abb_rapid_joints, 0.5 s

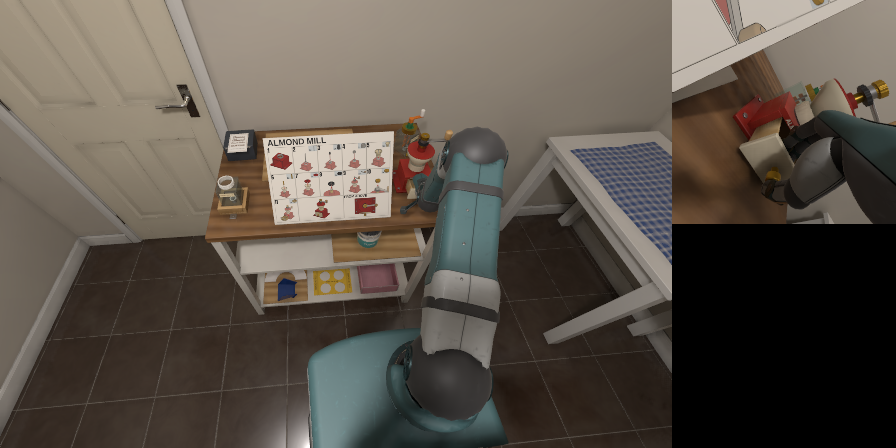R joints 21 63 94 -32 -24, 681 -240 899, 24 -36 -90, 96 -2 26, 28, tips 16 24 124, 24 67 126, 6 69 125. Torso joints 766. Base. Head -7 55. Camera 12 164 1707, 57 -7 -81, -13 -99 0
MoveAbsJ [21.1,62.6,94.1,-32.4,-24.4], vmax, fine, tool0;
g_MoveTo 28.5;
Set_thumb [15.8,24.3,124.5];
Set_index [24.0,66.5,125.5];
Set_middle [5.6,68.9,125.3];
Set_torso [765.7];
Set_base [0.0,0.0,0.0];
Set_head [-7.3,54.6];

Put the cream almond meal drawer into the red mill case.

MoveAbsJ [20.9,63.3,91.8,-30.7,-23.4], vmax, fine, tool0;
g_MoveTo 13.5;
Set_thumb [16.4,32.3,122.5];
Set_index [23.5,62.6,124.0];
Set_middle [5.6,65.9,123.8];
